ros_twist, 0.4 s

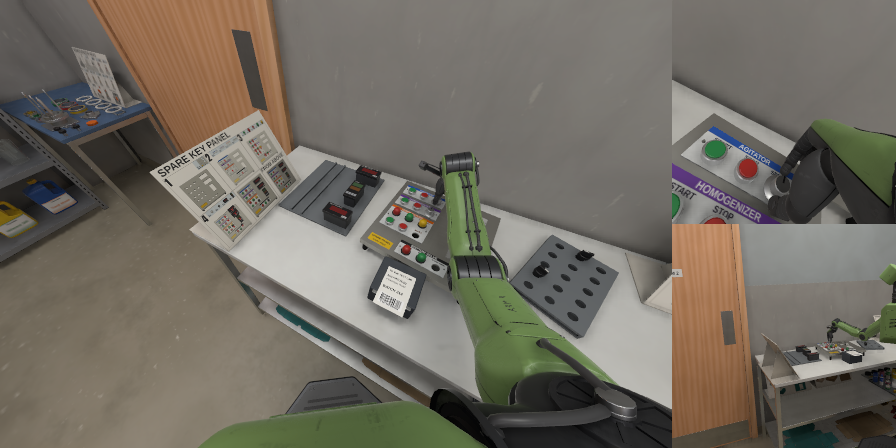R 661 -422 83, 1 3 -100, 71 -70 -1, 16, tips 15 25 124, 15 69 125, 6 43 72, -10 40 66. Base. Camera 127 -8 620, 64 -7 -76, -10 -99 0

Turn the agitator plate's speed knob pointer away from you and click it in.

twist: {linear: {x: 0.000, y: -0.001, z: 0.036}, angular: {x: -0.06, y: 0.03, z: 0.11}}
gripper: {position: 0.016}
thumb: {thumb_x: 0.000, thumb_y: 0.000, thumb_z: 0.000}
index: {index_x: 0.000, index_y: 0.000, index_z: 0.000}
middle: {middle_x: 0.000, middle_y: 0.000, middle_z: 0.004}
ring: {ring_x: 0.000, ring_y: 0.000, ring_z: 0.000}
cmd_vel: {linear: {x: 0.000, y: 0.000}, angular: {z: 0.000}}
